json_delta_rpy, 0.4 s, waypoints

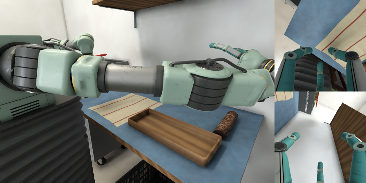R 516 -573 296, 59 80 12, 8 -21 97, 123, tips 0 -70 147, 60 35 146, -60 35 146. L 416 45 126, 0 0 -100, 81 -58 0, 50, tips 0 33 147, 29 -16 146, -29 -16 146. Base. Camera -137 -584 368, 81 48 -33, 50 -86 -3

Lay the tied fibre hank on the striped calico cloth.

{"right": {"position": {"x": -8.4, "y": -17.0, "z": -88.7}, "rotation": {"roll": -42.6, "pitch": 20.9, "yaw": -7.9}, "thumb": {"thumb_x": 0.0, "thumb_y": -0.1, "thumb_z": 0.0}, "index": {"index_x": 0.9, "index_y": 0.1, "index_z": -0.4}, "middle": {"middle_x": -0.9, "middle_y": 0.1, "middle_z": -0.4}}, "left": {"position": {"x": -4.9, "y": 16.6, "z": -13.3}, "rotation": {"roll": -0.1, "pitch": -0.4, "yaw": 9.4}, "thumb": {"thumb_x": 0.0, "thumb_y": -0.2, "thumb_z": 0.0}, "index": {"index_x": -0.6, "index_y": -0.5, "index_z": 0.5}, "middle": {"middle_x": 0.6, "middle_y": -0.5, "middle_z": 0.5}}, "base": {"forward": -0.3, "left": 0.3, "turn_left": 0.0}}
